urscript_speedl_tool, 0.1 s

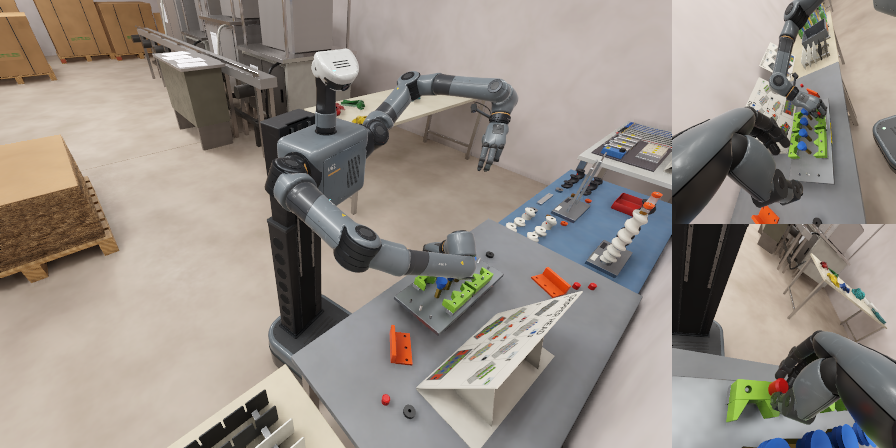R 339 772 765, 4 100 -1, -17 2 99, 13, tips 17 31 122, 25 63 124, 6 58 124, -14 43 56. L 525 488 1001, 0 100 0, 32 0 95, 47, tips 17 -15 124, 26 -78 124, 6 -78 125, -13 -40 66. Base. Camera 898, 1 61 79, 100 -2 0

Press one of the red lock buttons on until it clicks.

speedl(in_tool([0.000, 0.000, 0.000, 0.00, 0.00, 0.00]), a=5) # right
rq_move(217) # right
set_thumb([0.000, -0.027, 0.006]) # right
set_index([0.000, 0.016, 0.001]) # right
set_middle([0.000, 0.017, 0.006]) # right
set_ring([0.000, 0.000, 0.000]) # right
speedl(in_tool([0.000, 0.000, 0.000, 0.00, 0.00, 0.00]), a=5) # left
rq_move(131) # left
set_thumb([0.000, 0.000, 0.000]) # left
set_index([0.000, 0.000, 0.000]) # left
set_middle([0.000, 0.000, 0.000]) # left
set_ring([0.000, 0.000, 0.000]) # left
set_base([0.000, 0.000, 0.00])
